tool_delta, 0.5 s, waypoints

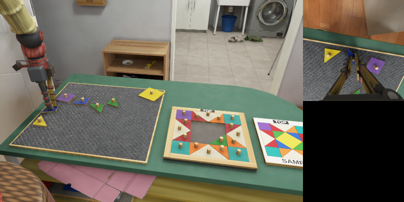R -417 541 813, 0 100 0, -4 0 100, 11. Camera 1430, -1 55 84, 100 1 0

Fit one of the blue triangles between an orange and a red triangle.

R467493456500501492498
